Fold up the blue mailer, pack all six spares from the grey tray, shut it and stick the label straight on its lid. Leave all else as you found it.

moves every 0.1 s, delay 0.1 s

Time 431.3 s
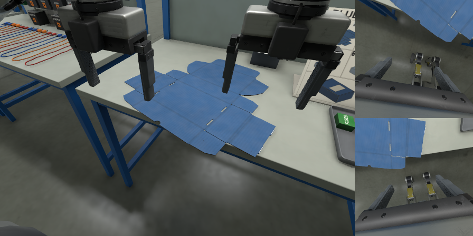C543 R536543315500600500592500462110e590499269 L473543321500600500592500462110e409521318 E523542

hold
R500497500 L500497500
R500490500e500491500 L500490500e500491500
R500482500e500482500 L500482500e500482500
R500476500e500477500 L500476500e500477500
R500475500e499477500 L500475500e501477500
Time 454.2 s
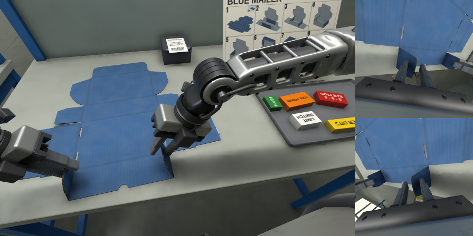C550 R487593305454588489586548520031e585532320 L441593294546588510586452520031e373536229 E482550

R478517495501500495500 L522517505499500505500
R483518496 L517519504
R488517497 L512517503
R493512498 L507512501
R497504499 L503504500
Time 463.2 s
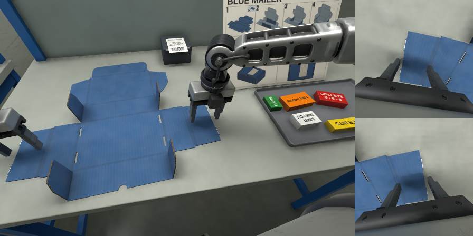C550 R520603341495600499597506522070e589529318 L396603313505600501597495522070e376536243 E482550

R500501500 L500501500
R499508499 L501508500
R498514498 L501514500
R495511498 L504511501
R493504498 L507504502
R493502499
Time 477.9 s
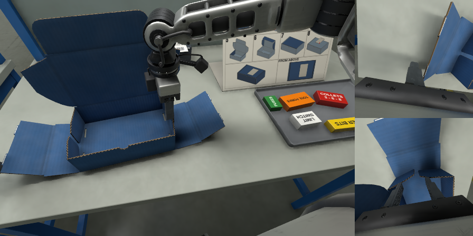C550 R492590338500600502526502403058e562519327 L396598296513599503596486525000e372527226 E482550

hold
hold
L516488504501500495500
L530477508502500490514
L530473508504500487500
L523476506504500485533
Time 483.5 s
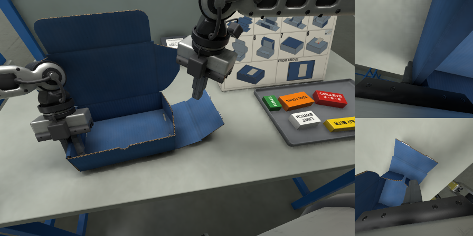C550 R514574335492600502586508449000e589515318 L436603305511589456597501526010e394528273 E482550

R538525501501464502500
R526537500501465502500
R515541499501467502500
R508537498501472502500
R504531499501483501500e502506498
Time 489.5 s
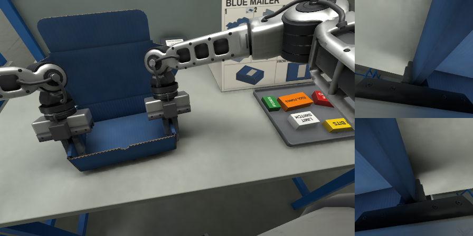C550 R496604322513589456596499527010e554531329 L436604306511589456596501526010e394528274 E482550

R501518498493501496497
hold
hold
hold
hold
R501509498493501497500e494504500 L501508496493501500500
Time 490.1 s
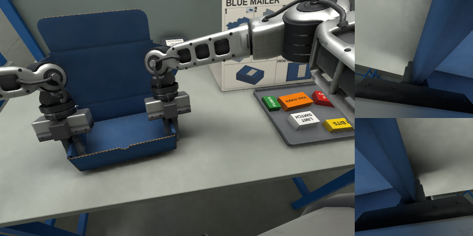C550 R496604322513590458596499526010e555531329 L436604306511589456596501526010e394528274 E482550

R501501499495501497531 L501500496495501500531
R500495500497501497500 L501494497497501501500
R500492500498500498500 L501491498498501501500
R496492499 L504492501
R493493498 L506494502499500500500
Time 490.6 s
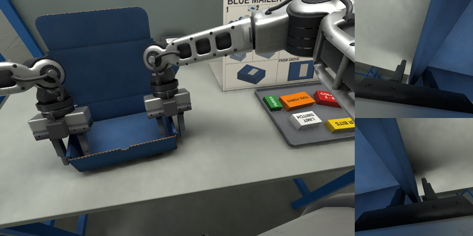C550 R497601320514590458596497526041e555528328 L437601304509589456597503526041e394526272 E482550

R495484499499501500500 L505491502
R500471501 L502485501
R508459505 L501478500
R518454510500501500500 L499473499
R532460518502507500500e535478493 L497468500
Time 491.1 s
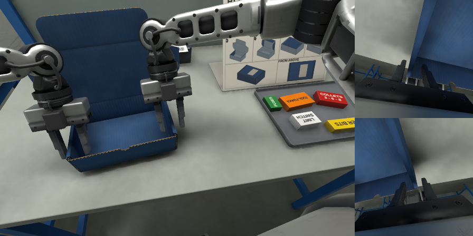C550 R497587322513589457597498525041e557523328 L439593304509589456597503526041e394523272 E482550

R544471526503515501500e548482488 L494465501500498500500e496481493
R551480531504523501500 L486465502500488501500e490480485
R553484532506527500534 L477467504501476502460
R553487531507529499500 L468474506502471502500
R554489530506529499500 L463481506502470501500
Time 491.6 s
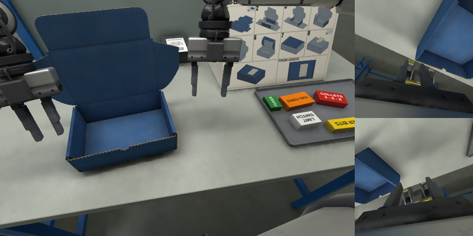C550 R522572336497593462599498489074e582514320 L431574306518590460588504547014e390514266 E482550

R557495527506529498500 L461485507501470501500
R560500523506529497500e539503470 L460485508501470502500
R562506519506528496500 L460486507501470502500
R563509516506528496500 L462487507502470502500e490495478
R563511514505529495500 L465488507502470503500
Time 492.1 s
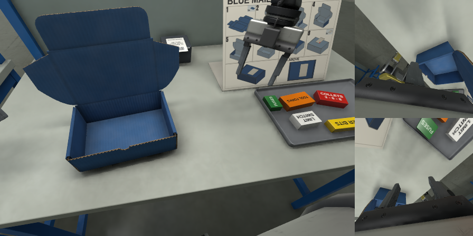C550 R553571349485596478580499439075e604516305 L410565309533592477549504587000e381512252 E482550

R564511513505529495500 L470489507502470503500
R564511513504529494500 L474491506502470502500
R565511513504529494500 L478493505502470502500
R565511513503528494500 L482495505502471502500
R565511512502528493500 L487496504501473502500
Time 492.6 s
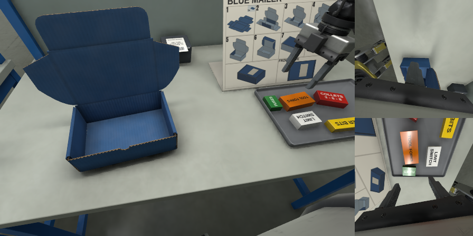C550 R588577356486599494536499407075e616523291 L395560313536593501495501600000e377510241 E482550

R565511512502529493500 L493498503501482501500
R564511513501529493500
R561513511500528493500
R554515511500526493500e492497513
R539520508500516495500e491497513
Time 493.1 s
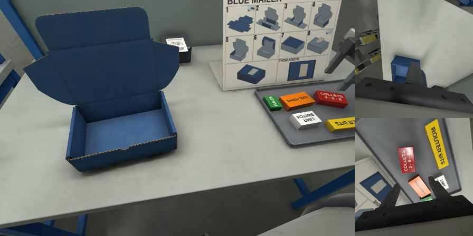C550 R622583362497600500484499401075e617525290 L393559314534594509474500597000e375511236 E482550

R523522505
R510515503
hold
hold
hold
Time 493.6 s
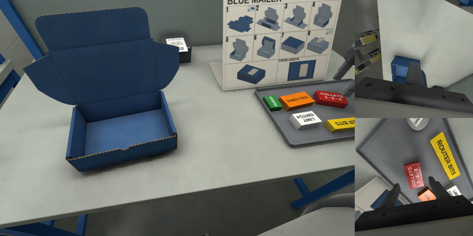C550 R631590364500600500475500403075e614525294 L393559314534594509474500597000e375511237 E482550

hold
hold
R500500499
R500500498
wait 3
R500511499
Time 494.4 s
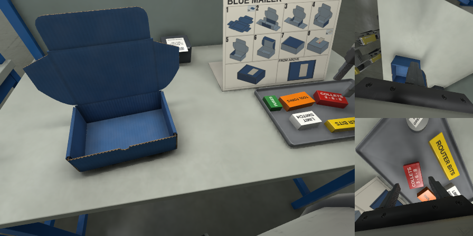C550 R631590363500600500475500403075e614525294 L393559314534594509474500597000e375511237 E482550

R501523498
R501529498
R501527499
R500522500
R500516500
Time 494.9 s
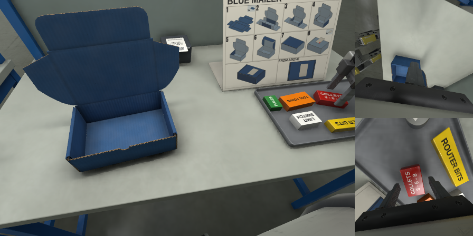C550 R631601362500600500475500403075e613527295 L393559314534594509474500597000e375511237 E482550

R500508500
hold
R500500500
R500500500500500500460
R500500500500500500460
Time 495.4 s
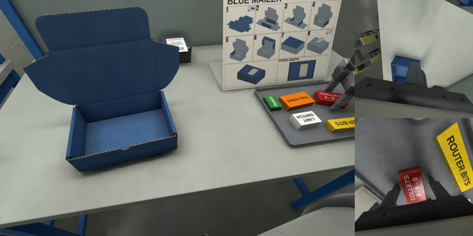C550 R631605362500600500475500403075e613528296 L393559314534594509474500597000e375511237 E482550

R500500500500500500460
R500500500500500500490
R500499500500500500490
R500492500500500500490
R500484500
R500474500
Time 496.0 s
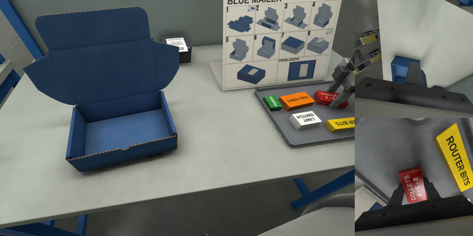C550 R631604362500600500475500403050e613528296 L393560314534594509474500597000e375511237 E482550

R500470500
R500479500
hold
hold
hold
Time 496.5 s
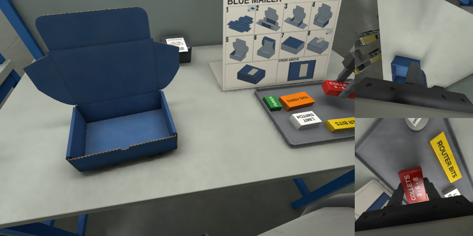C550 R631594362500600500475500403050e615526293 L393560314534594509474500597000e375511237 E482550

R489489499500494500500
R477478497500488500500
R464472494501481500500
R454474491500475500500
R445482489499472500500
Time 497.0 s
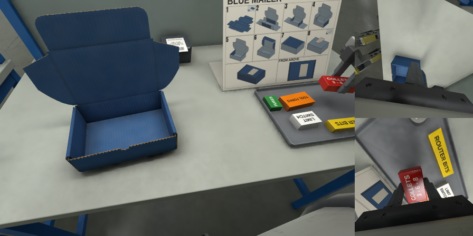C550 R622586361500600501492501400050e617525289 L393560314534594509474500597000e375511237 E482550

R439490488499471500500
R436496487499471501500
R435499487500471501500
R435500487500471501500e493493511
R434500487499471501500e490489516
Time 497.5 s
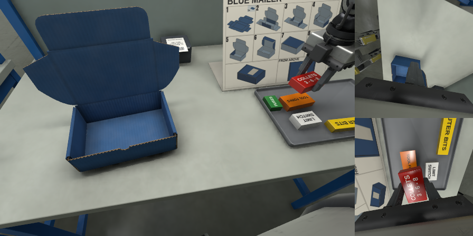C550 R591581355501600501543500410050e618525288 L393559314534594509474500597000e375511237 E482550

R434500487499471501500e486488522
R435500487499472500500
R436500487499471500500
R436499487500471501500
R436499487500472501500
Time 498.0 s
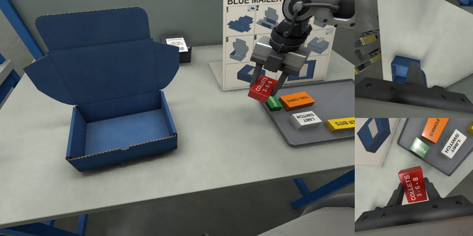C550 R556581348501600500583499444050e609519300 L393559314533594509474500597000e375511237 E482550

R436499487500472501500e463487532
R435500487500471501500e457487532
R436499487500471500500e453489530
R436499487500472500500e451493527
R436499488500473501500e448495523
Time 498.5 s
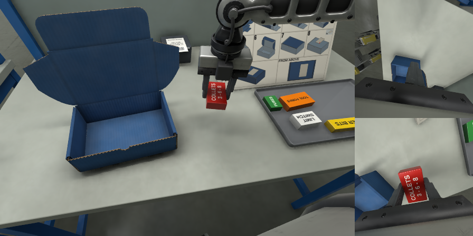C550 R522581341500600500600500494050e589513317 L393560314533594509474500597000e375511237 E482550

R436499488500479501500e444497519 Le501495500
R437501487500487500500e442499515
R441511488500494500500e443505511
R448524490e449512507
R466538494
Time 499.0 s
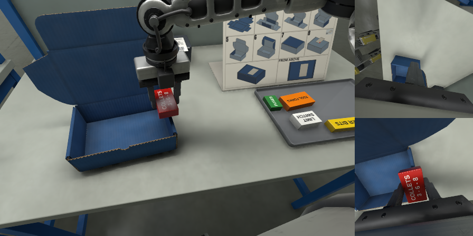C550 R489582334501600500596499527050e558512326 L393559314534594509474500597000e376509237 E482550

R485546497
R497542500
R500533501
R501521501
R501512500
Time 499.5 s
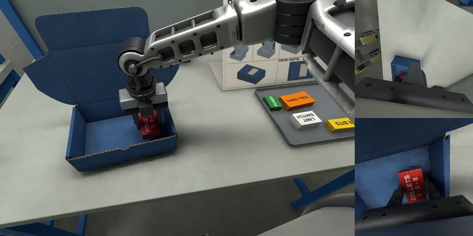C550 R479602332500600500596500527050e547523328 L393559314533594509474500597000e376509237 E482550

R501505500
hold
hold
R500501500500500500514
R500501500500500500512
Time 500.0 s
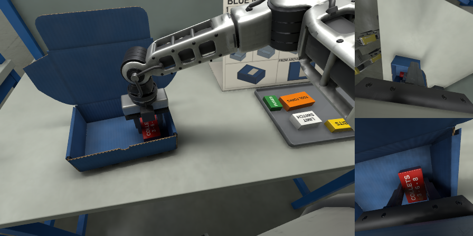C550 R479605332500600500596500527052e546525328 L393559314534594509474500597000e376509237 E482550

hold
hold
R500492501
R500479501
R502464501
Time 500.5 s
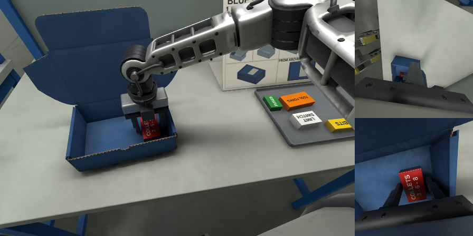C550 R479603332500600500596500527062e547525328 L393559314534594509474500597000e376509237 E482550

R506453500
R519453504500504500500e522473497
R537464509500512500500e539478495
R552479513500519500500e551486492
R560493514499522500500e555496489
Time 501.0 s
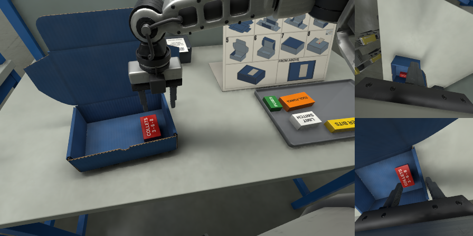C550 R490583335500600501599500515062e558513327 L393560314534594509474500597000e376509237 E482550

R562500514499523500514e556501485
R563502514500524499500e554503481
R562502514500524499500e550505478
R562501514500523500500e547508475
R562501515500523500500e543509473
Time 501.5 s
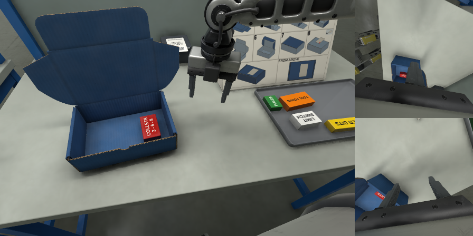C550 R523582343499600500596501472076e587513318 L393559314534594509474500597000e376509237 E482550

R562502515500524499500e538509472
R562502515500524499500e534510471
R562501515500523500500e530510471
R563501514499523500500e525510473
R562502514500523499500e520509476
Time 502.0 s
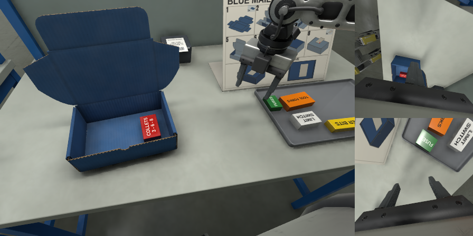C550 R557583351499600500575501434076e607519302 L393560314534594509474500597000e376510237 E482550

R562502514500524499500
R562501515500524499500
R560503514500523499500
R555505513500523500500
R545511511500518500500
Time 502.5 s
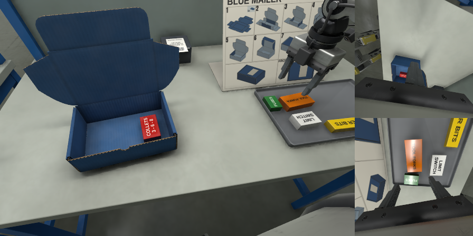C550 R589584358500600500540500408076e616523292 L393560314534594509474500597000e376510237 E482550

R530518508500509499500
R516517504501503499500
hold
R501502500
hold
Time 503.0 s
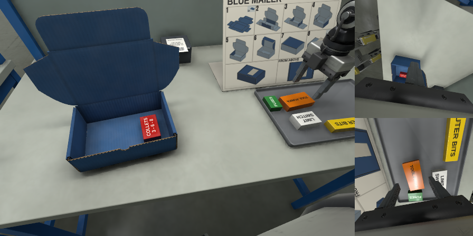C550 R601590361500600500527500404076e616525291 L393560314534594509474500597000e376510237 E482550

hold
R499512499500500500503
R499523498
R499528499500500500495
R500527500500500500500
R500522500
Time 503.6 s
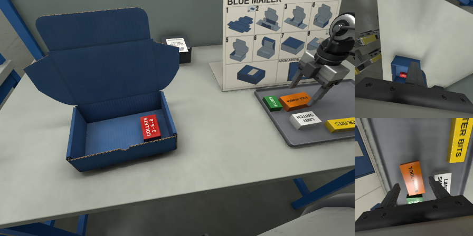C550 R601598360500600500527500404074e616526292 L393560314534594509474500597000e376510237 E482550

R500516500
R500508500
hold
hold
R500500500500500500460
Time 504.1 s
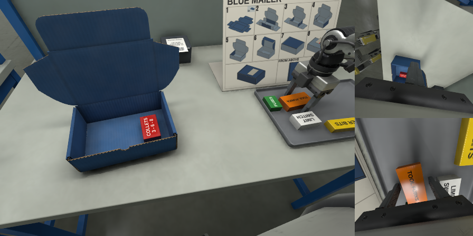C550 R601606360500600500527500404074e615527293 L393560314534594509474500597000e376510237 E482550

R500500500500500500460
R500500500500500500460
R500500500500500500490
R500499500500500500490
R499492500500500500490
R499483500
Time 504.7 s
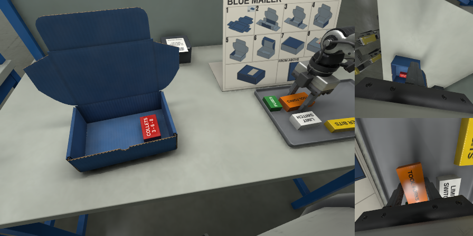C550 R601606360500600500527500404051e615527293 L393560314534594509474500597000e376510237 E482550

R500474500
R500471500
R500480500
R500492500
hold
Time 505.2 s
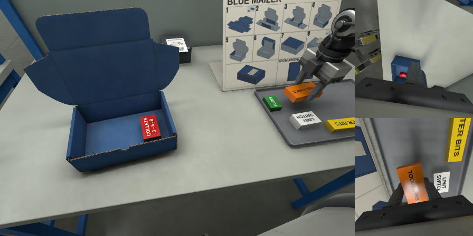C550 R601594360500600500527500404051e616526291 L393560314534594509474500597000e376510237 E482550

hold
R490489498500496500500
R477478495500491500500
R463473492500486500500e499493500
R453474489500482500500e496492505
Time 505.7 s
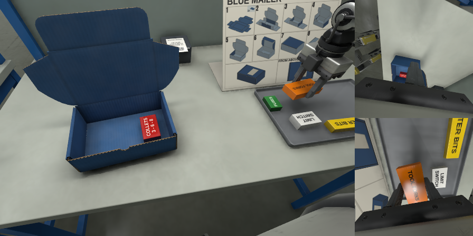C550 R596589359500600500533500406051e616525290 L393560314534594509474500597000e376510237 E482550

R444482487500479500500e493491510
R438491485499478500500e489490516
R435496484499478500500
R435499484500479501500
R436500485500479501500
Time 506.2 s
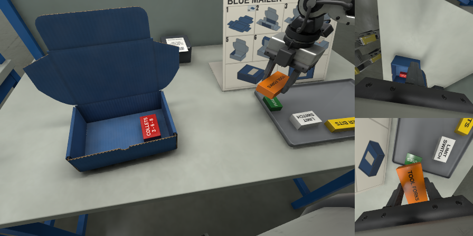C550 R566581352501600500566500425051e612520297 L393559314534594509474500597000e376509237 E482550

R436499485500479501500
R435499485499478500500e466487531
R435499484500478500500e460486531
R435500485500479501500e457489529
R436500484500479501500e452492527
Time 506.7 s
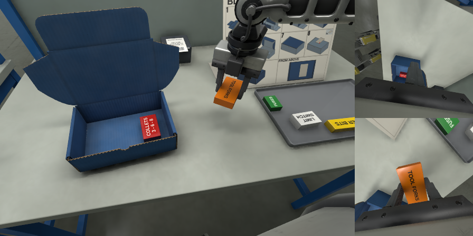C550 R532581344501600500590499456051e595514312 L393560314533594509474500597000e376509237 E482550

R436499485500479501500e449494524
R435499485500479501500e445497521
R435499485500479500500e442498517
R436499485500479500500e440499512
R436499485500478501500e440503507
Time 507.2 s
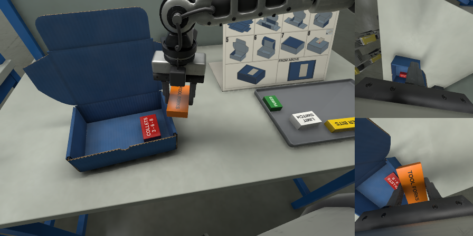C550 R497581335501600500600499494051e567511325 L393560314533594509474500597000e376509237 E482550

R436499485500479501500e440505502
R436499485500485501500e439503496
R436501485500490501500
R439511486
R446523488
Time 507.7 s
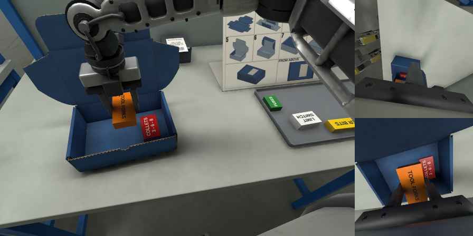C550 R463581327500600499597500526051e534513324 L393560314533594509474500597000e376509237 E482550

R465537493
R484546498
R496543501
R499534501
R500522501501500500500
